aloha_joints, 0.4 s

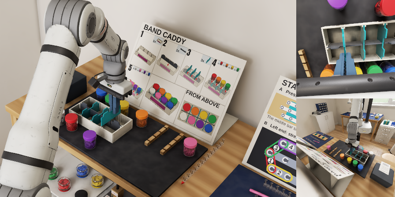R joints 2 42 92 0 47 22, 649 -21 86, 0 0 -100, 41 91 0, 2. Torso joints 514. Camera -441 -355 954, 80 16 -58, 23 -97 5
[0.036, 0.732, 1.597, 0.002, 0.816, 0.390, 0.02, 0.514]

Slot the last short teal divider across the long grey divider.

[0.034, 0.741, 1.596, 0.002, 0.810, 0.392, 0.00, 0.514]
